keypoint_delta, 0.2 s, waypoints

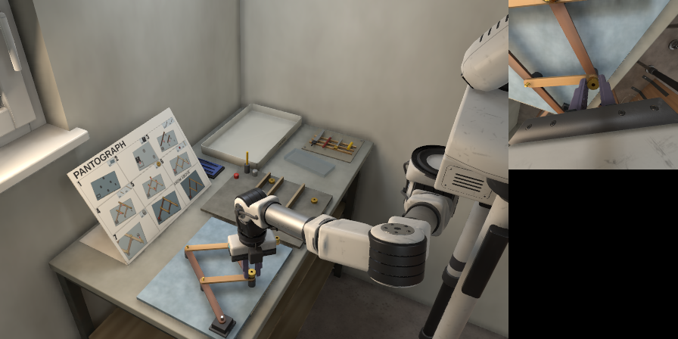R -1 862 745, 0 100 -1, 97 1 25, 21. Camera 928, 0 59 81, 100 -1 0

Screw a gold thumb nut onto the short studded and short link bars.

R500503500507500502493500498
